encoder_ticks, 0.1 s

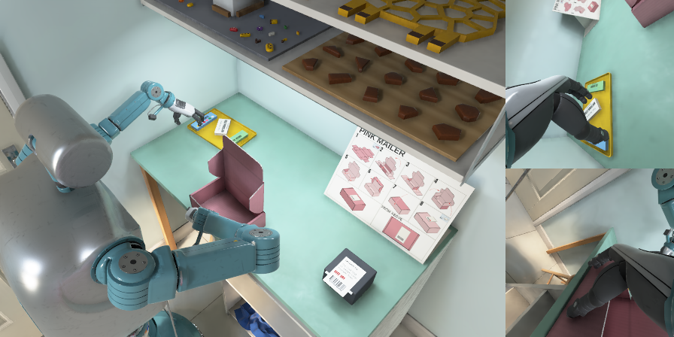R joints 78 21 -117 106 25 -30 18, 384 35 832, 40 4 -91, -12 99 -1, 93, tips 16 -8 124, 21 97 127, 4 102 125. L joints 45 37 -11 68 54 -70 -56, 610 419 938, 21 23 -95, -72 70 1, 72, tips 15 -3 124, 21 -90 126, 4 -90 125. Torso joints 348. Base. Camera -5 -695 1962, 45 52 -73, 74 -67 -3
2940,2281,715,3252,2334,1702,2252,93,16,-8,124,21,97,127,4,102,125,2560,2465,1927,2822,2668,1257,1406,72,15,-3,124,21,-90,126,4,-90,125,348,0,0,2048

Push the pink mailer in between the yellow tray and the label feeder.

2941,2281,714,3252,2334,1703,2252,93,15,-9,124,21,101,125,4,101,125,2560,2465,1927,2820,2668,1257,1405,72,15,-4,124,22,-90,125,4,-90,126,348,8,3,2043
